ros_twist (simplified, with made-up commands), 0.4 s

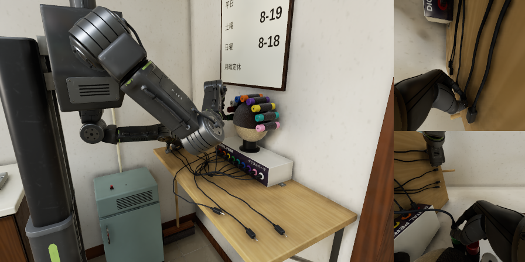R 579 99 215, 68 0 -74, 0 100 0, 3, tips 15 29 104, 14 51 106, 5 38 52, -8 36 47, -18 35 43. L 431 326 12, 1 68 -73, -100 2 0, 4, tips 13 -27 105, 13 -52 105, 5 -36 62, -8 -33 55, -18 -33 50. Base. Camera 43 -704 444, 43 86 -29, 89 -45 -2

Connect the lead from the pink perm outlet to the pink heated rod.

right_twist: {linear: {x: -0.134, y: -0.055, z: 0.032}, angular: {x: -0.01, y: -0.01, z: -0.06}}
right_gripper: {position: 0.010}
right_thumb: {thumb_x: -0.001, thumb_y: -0.014, thumb_z: 0.000}
right_index: {index_x: -0.002, index_y: 0.014, index_z: -0.001}
right_middle: {middle_x: 0.000, middle_y: -0.001, middle_z: 0.007}
right_ring: {ring_x: 0.000, ring_y: -0.001, ring_z: 0.004}
right_little: {little_x: 0.000, little_y: -0.004, little_z: 0.004}
left_twist: {linear: {x: -0.002, y: 0.000, z: 0.000}, angular: {x: 0.00, y: 0.00, z: 0.00}}
left_gripper: {position: 0.000}
left_thumb: {thumb_x: 0.002, thumb_y: -0.017, thumb_z: -0.006}
left_index: {index_x: 0.003, index_y: 0.018, index_z: -0.006}
left_middle: {middle_x: 0.000, middle_y: 0.000, middle_z: 0.000}
left_ring: {ring_x: 0.000, ring_y: -0.001, ring_z: -0.003}
left_little: {little_x: -0.001, little_y: 0.000, little_z: -0.004}
cmd_vel: {linear: {x: 0.001, y: 0.000}, angular: {z: 0.000}}
